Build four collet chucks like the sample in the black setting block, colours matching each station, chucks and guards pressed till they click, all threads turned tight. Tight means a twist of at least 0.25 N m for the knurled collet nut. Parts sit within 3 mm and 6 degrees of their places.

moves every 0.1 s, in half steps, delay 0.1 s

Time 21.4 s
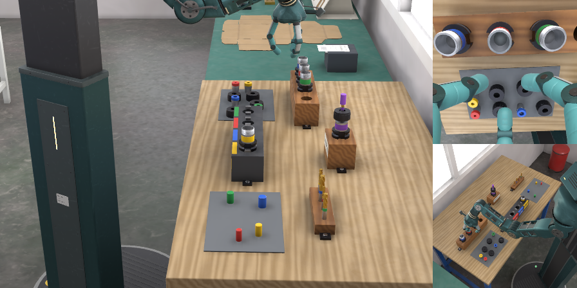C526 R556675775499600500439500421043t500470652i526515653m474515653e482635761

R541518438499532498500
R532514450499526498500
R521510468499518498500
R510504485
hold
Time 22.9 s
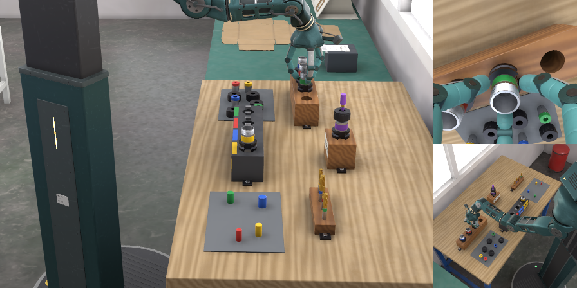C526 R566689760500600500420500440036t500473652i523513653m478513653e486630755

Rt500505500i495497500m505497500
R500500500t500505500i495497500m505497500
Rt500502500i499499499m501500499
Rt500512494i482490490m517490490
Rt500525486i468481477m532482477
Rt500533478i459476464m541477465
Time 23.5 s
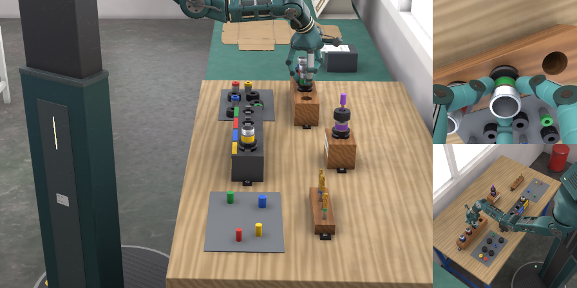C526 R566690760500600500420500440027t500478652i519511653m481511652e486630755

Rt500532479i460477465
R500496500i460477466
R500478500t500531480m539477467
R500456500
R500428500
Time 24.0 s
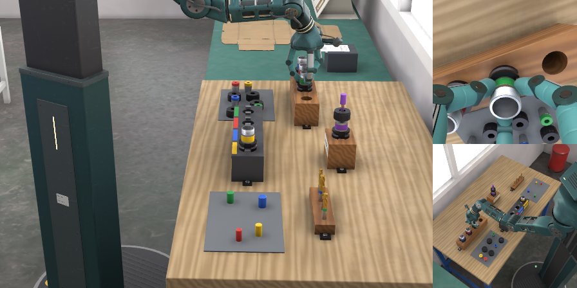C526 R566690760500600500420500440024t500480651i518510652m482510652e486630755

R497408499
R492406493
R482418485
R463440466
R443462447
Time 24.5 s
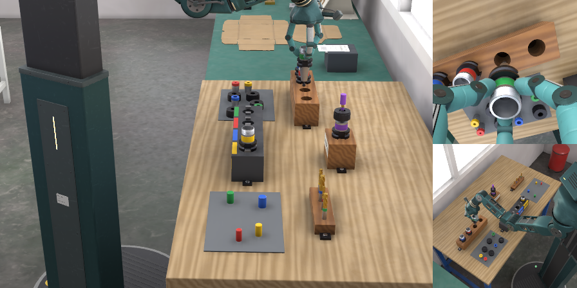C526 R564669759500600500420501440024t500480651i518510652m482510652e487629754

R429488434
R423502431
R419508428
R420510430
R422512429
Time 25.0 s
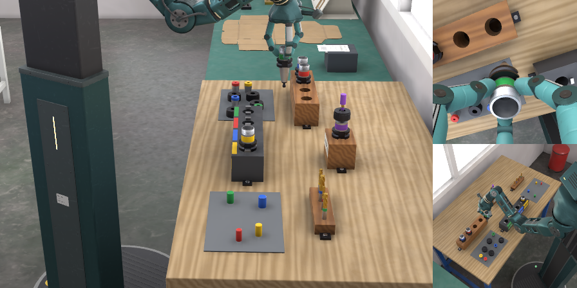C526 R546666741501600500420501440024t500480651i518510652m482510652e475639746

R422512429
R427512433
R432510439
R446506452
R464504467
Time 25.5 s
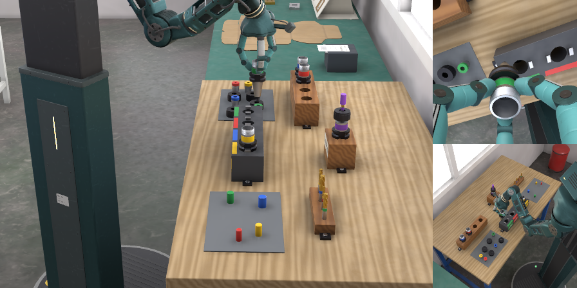C526 R526669723501600500420501440024t500480651i518510652m482510652e462646739

R482500485
hold
hold
R501512502
R498528501
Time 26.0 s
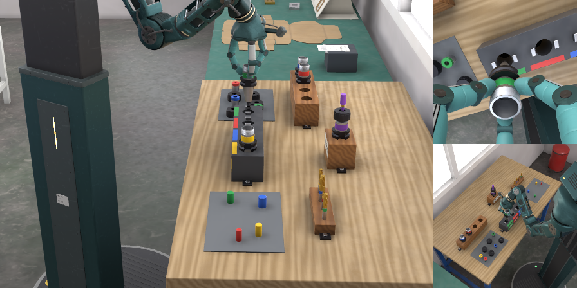C526 R521670718500600500420501440024t500480651i518510652m482510652e459647737

R498542501
R500548500
R499552503
R498550501
R498542501
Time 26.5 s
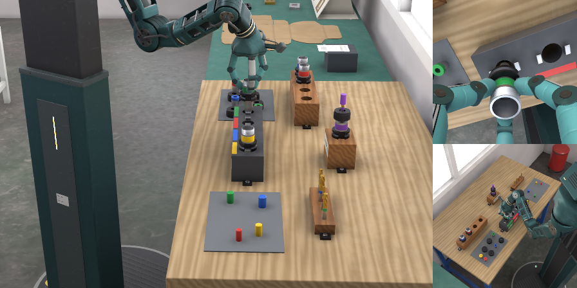C526 R522682718500600500420500440024t500480651i518510652m482510652e455650740

R500532500
R500522500
R498516501
R498516501
R498524501499500503500
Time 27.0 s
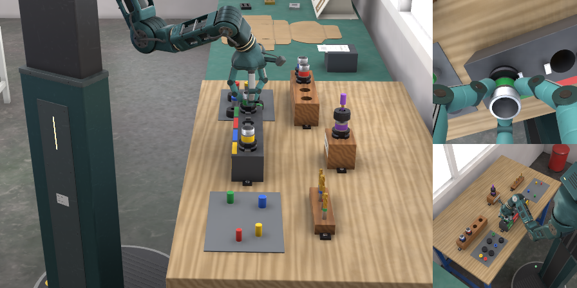C526 R522690719501600500420501440024t500480651i518510652m482510651e453651741

R498532501
R498536501
R498536501
hold
hold
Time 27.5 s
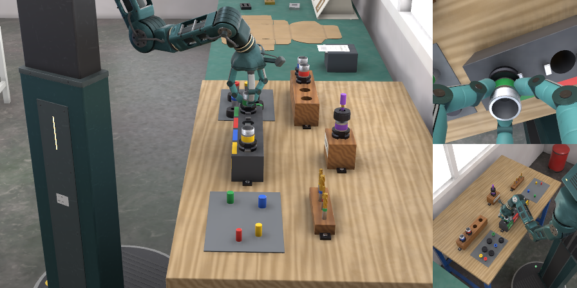C526 R522691718501600499420501440024t500480651i517510651m482510651e453651741

R498518501502500504500t500517492i477487487m523487487
R498502501t500500501i499500500m501500500
R498500501t500499500i501500500m499500500
R498502501t500499500m499500500
Rt500498499i501500499m500500499
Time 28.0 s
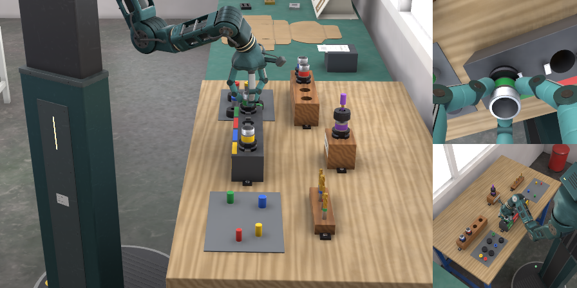C526 R522691718500600500420500440028t500478652i519511652m480511652e453651741

R498496501i501501500m499500500
R498478501t500497500i503501500m498501500
R501458502t500497500
R506442506t500499500i502501500m498501500
R513436516t500498500i504502500m496502500
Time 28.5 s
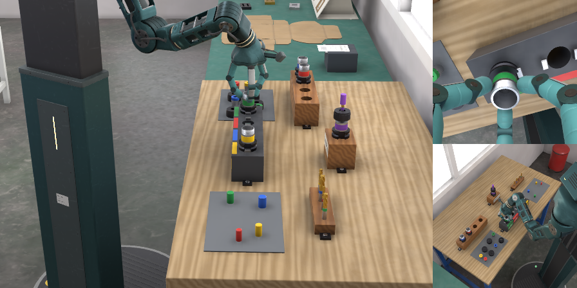C526 R521686719500600500420500440034t500474651i522513652m479512652e454650740

R530446538t500497501
R547464561m497502501
R560484576t500497501m498501501
R567498584
R566508587
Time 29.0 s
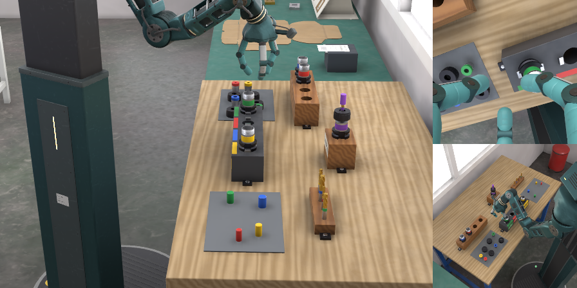C526 R531674731500600500420500440042t500471652i525515652m475515652e463646743

R566510587
R565512585i501500500
R567512584
R568512586
R567512584
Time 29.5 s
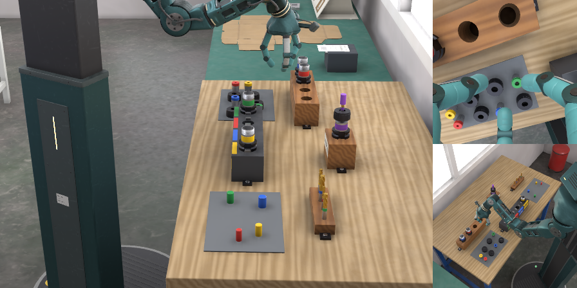C526 R549677754499600500420499440043t500470652i526515652m474515653e474641753

R562510580
R557510574
R545508557501502497500
R530504538
R515502519
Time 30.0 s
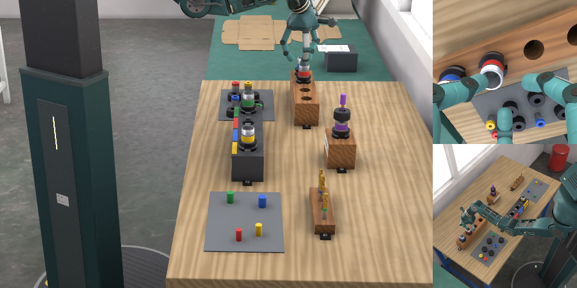C526 R565680775499600500420499440043t500470652i526515652m474515653e486630762

hold
hold
hold
R502512499
R502526499
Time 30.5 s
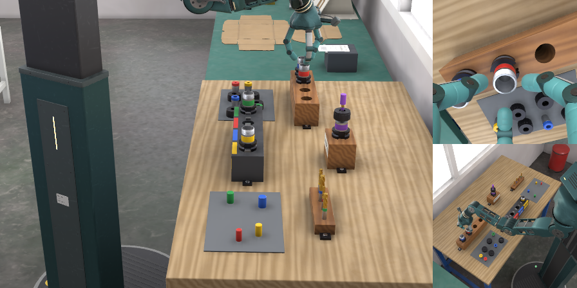C526 R567680778500600500420500440043t500470652i526515652m474515653e487629764

R501536497
R499540498t500502500i498499500m503499500
R500534500499500498500t500504500i496498500m504497500
R500522500t500504500
R500510500t500504500i496498500m505497500
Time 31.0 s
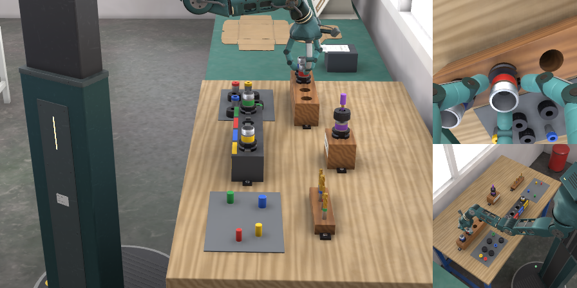C526 R567689777500600500420500441040t500472652i525514652m476514653e487629763

R498506501t500504500i496498500m505497500
Rt500504500i496498500
Rt500504500i496498500m500500499
Rt500499500i496498500
Rt500506498i493496497m510494496
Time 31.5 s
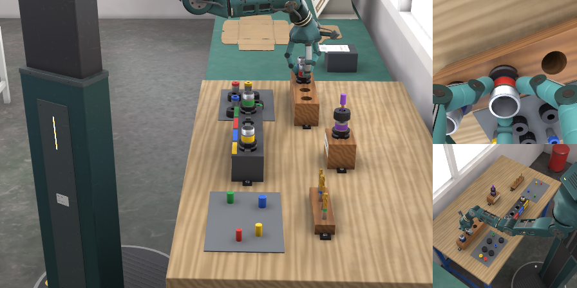C526 R567690777500600500420500441029t500477653i519511653m480512652e487629764

R500500500t500519491i478487487m526485486
Rt500526486i471483479m532481478
R500496500m531482479
R500480500t500527484i468482476m533481475
R502458499t500525486i470483478m532481477
R503428501t500528484i467481475m535480473
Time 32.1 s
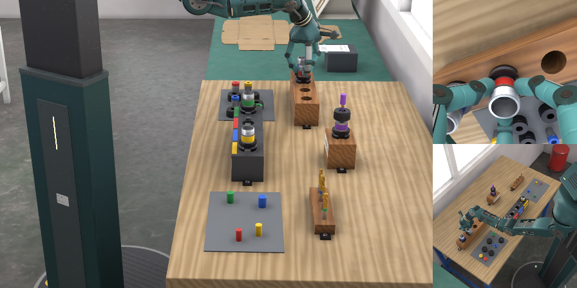C526 R567690777500600500420500440025t500479652i518510651m483510652e486630763

R499408498t500531481i464479470m538478468
R495402491t500532479i462478468m539477466
R491410480
R485428456
R478448432
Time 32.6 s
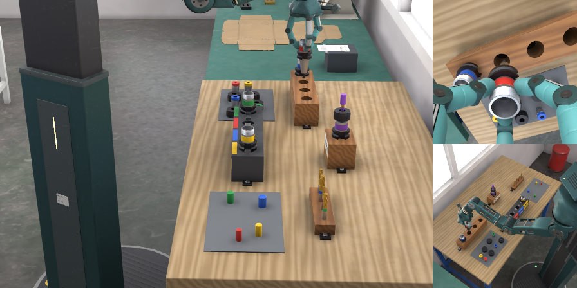C526 R566668775501600500420501440024t500479651i517510651m483510652e488628763

R470470412
R466486402
R464500401
R461506405
R456508408
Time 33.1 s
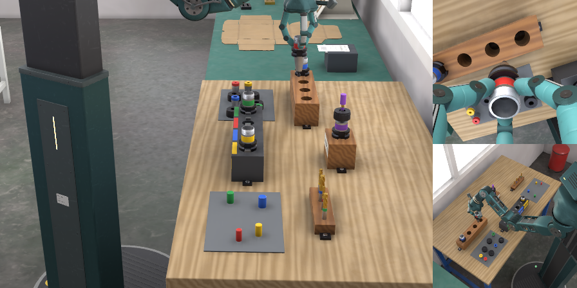C526 R559662752501600500420501440024t500479651i517510651m483510652e485631751

R450510409
R444510415
R440510416
R437510418
R435510419
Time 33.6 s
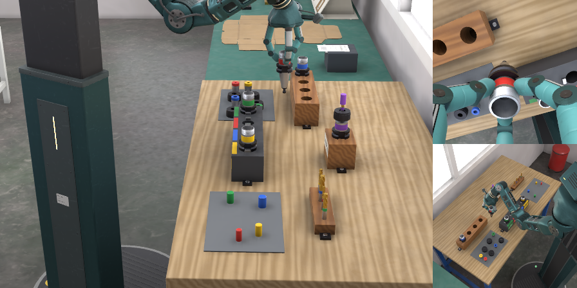C526 R545665728501600500420501440024t500479651i517510651m483510652e476637739

R434510422
R434510422
R435508428
R439506435
R452506451
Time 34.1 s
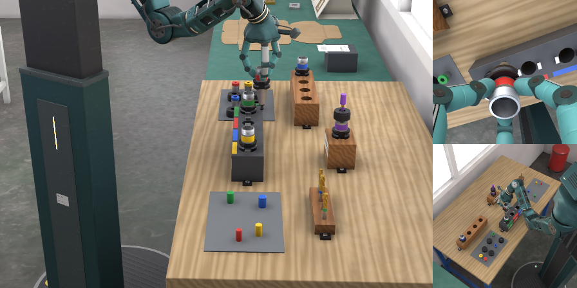C526 R528669707501600500420501440024t500479651i517510651m483510652e465641730

R468504467
R484500484
R495498496499500503500
hold
hold
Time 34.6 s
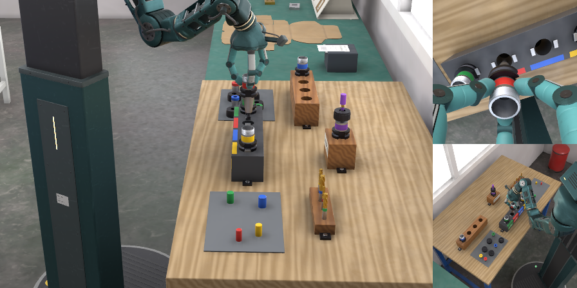C526 R520670698500600500420500440024t500479651i517510651m483510652e461642726

R498510501
R498526501
R498540501
R499548503
R499552503
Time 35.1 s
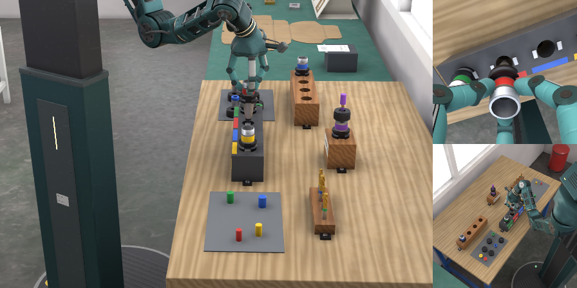C526 R520676698500600500420500440024t500479651i517510651m483510652e460643728

R498550501
R498542501
R499532498
R500522500
R498516501
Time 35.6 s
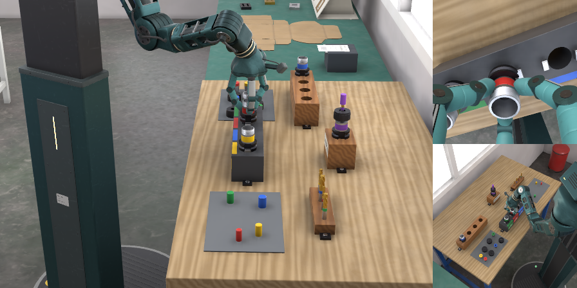C526 R521689698500600500420500440024t500479651i517510651m483510652e457645730

R498514501
R498522501
R498528501t500531481i462479468m539477468
R498534501t500532480m539477467
R499534503
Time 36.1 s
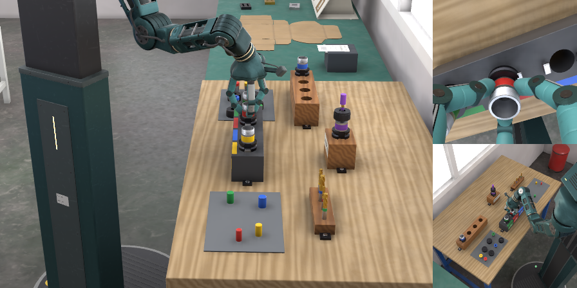C526 R520691698501600499420500440024t500480651i517510651m483510651e457645730

hold
hold
R501518502t500517492i479488487m523487487
R499502503t500499500i499500500m501500500
R501500502i501500500m499500500
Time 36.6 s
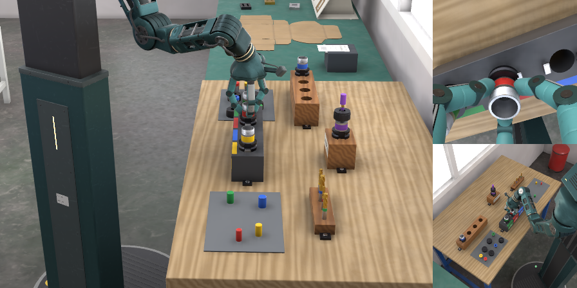C526 R520691698501600499420500440025t500479651i518510651m483510651e457645730

R501500502t500499500m499500500
Rt500499500i501500500m500500499
R496496502t500498500i501501500m500500499
R498480501t500497500i502501500m498501500
R501460502i502501499m498501500
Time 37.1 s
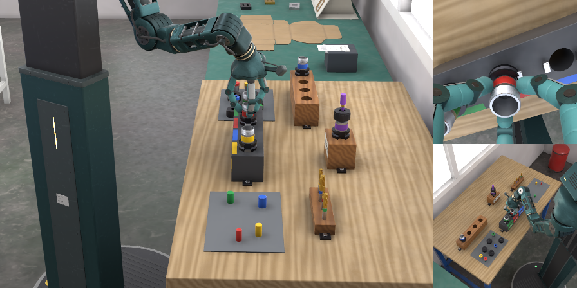C526 R520690699500600500420500440031t500476651i521512652m480511651e457646730

R504444507t500499500
R508440518t500498500i503502500m496502500
R521448543t500497501i504502501m496502501
R533462568t500497501m496502501
R543480586t500497501
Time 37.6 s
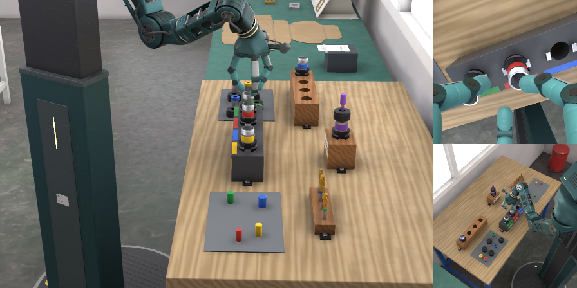C526 R524676705500600499420500440039t500472652i524514652m476514652e460644730

R547492593
R548500595
R548504595
R548506595i501501500
R547506593
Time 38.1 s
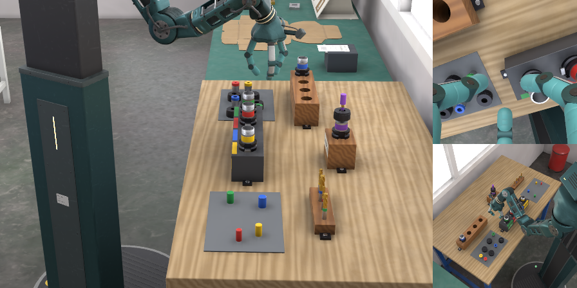C526 R536675731499600500420499440043t500470652i525515652m474515652e466644741

R548508595
R548508595
R548508595
R546508596501500497500
R545508594
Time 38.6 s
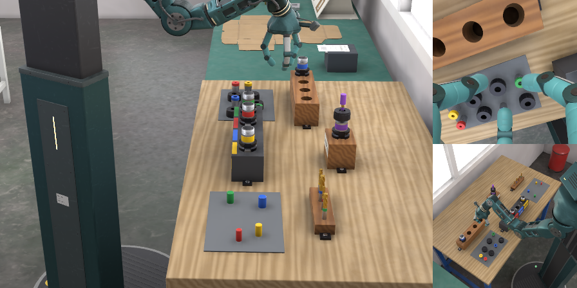C526 R549677757499600500420499440044t500470652i526515652m474515652e473642753

R547506593
R548506595
R548508595
R545508589
R540506581
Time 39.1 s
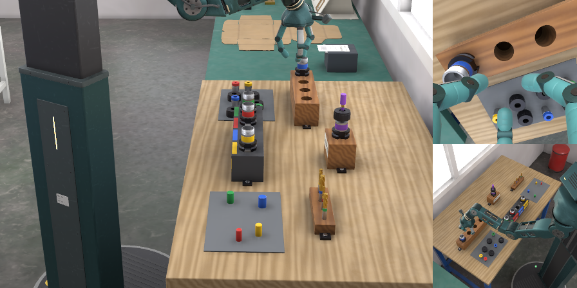C526 R562679783499600500420499440044t500470652i526515652m474515652e482634765

R529504561
R520502541
R511500519
R504500507
hold
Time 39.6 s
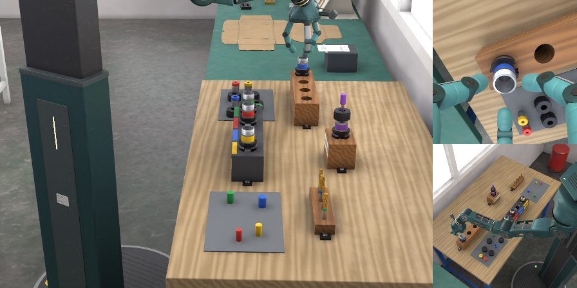C526 R568680795500600500420500440044t500470652i526515652m474515652e489625773

hold
R499512498
R501524497
R501536497
R502540499t500503500i499499500m502499500
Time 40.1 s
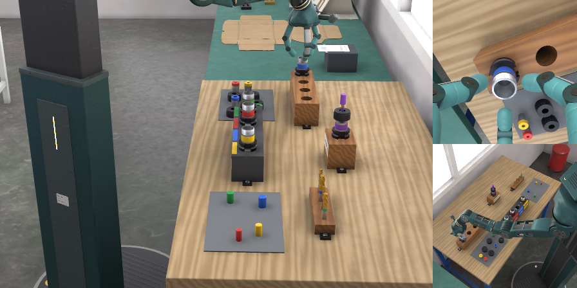C526 R568684795500600500420500440044t500470652i526515652m474515652e489626773

R500534500t500505500i497498500m504498500
R500522500t500505500
R498512501t500505500i497498500m504498500
Rt500505500i497498500m504498500
Rt500505500i497498500m504498500
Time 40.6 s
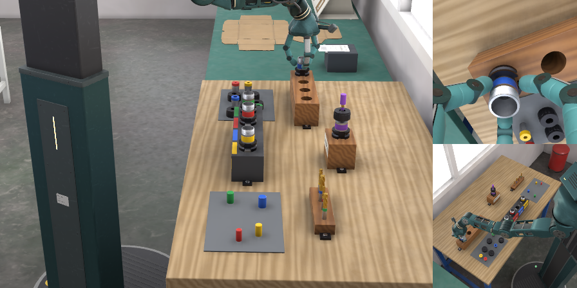C526 R568690795500600500420500441034t500476653i523513652m478512652e489625773

R500500500t500499500i497498500m504498500
Rt500499499i497498500m500500501
Ri497498501m499500500
Ri501500500m501499499
Rt500514495i485491492m518490491
R501498502t500522490i476486484m527484483
R500480500t500524488i473484482m529483481
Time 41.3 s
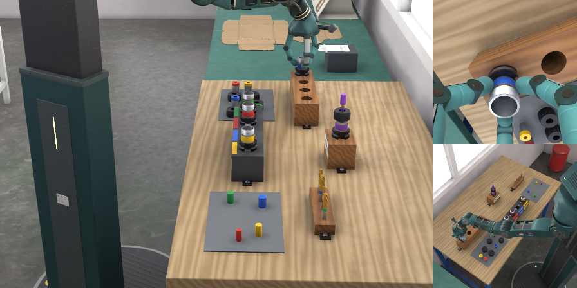C526 R568690795500600500420500440027t500477652i519511652m481511652e489625773

R500458500t500524487i472484481m530483479
R502428499t500527485i469482477m533481475
R499406498t500530482i466480473m536479471
R498404492t500532479i463479469m539477466
R494414481
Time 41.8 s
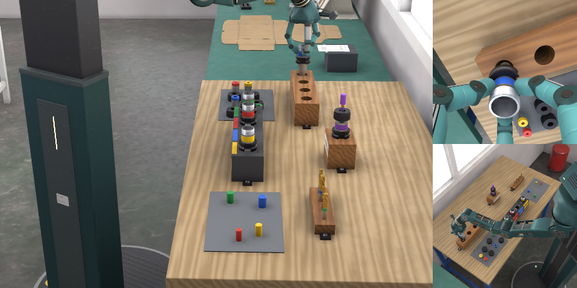C526 R568677795500600500420500440024t500479652i518510651m483510652e489626772

R487430452
R482444426t500532480
R477464408
R473476398
R473486396
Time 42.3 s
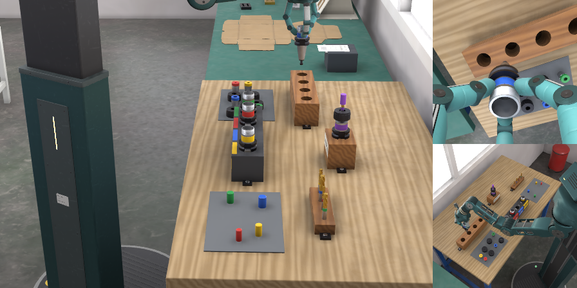C526 R564661780501600500420500440024t500480651i518510651m483510652e488627765

R473494398
R473498398
R471502397
R467502399
R464502401
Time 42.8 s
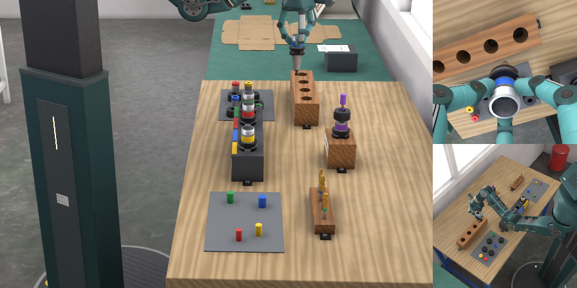C526 R557660752500600500420500440024t500480651i518510651m483510652e484631751

R460502403
R457502405
R453502407
R452502408
R449502407
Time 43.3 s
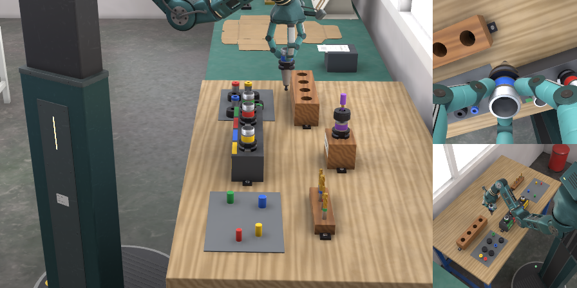C526 R547662726501600500420501440024t500480651i518510651m483510652e478634737

R447502408
R446500411
R446502411
R445502412
R445504412
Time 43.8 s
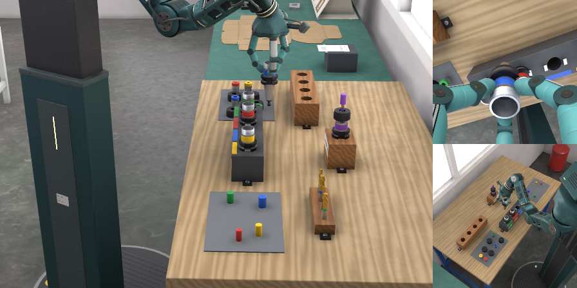C526 R533663700501600500420501440024t500480651i518510651m483510652e470635725

R447508417
R453514428
R466520450
R480522472i463479470m540478466
R492514490i463479470m540479466
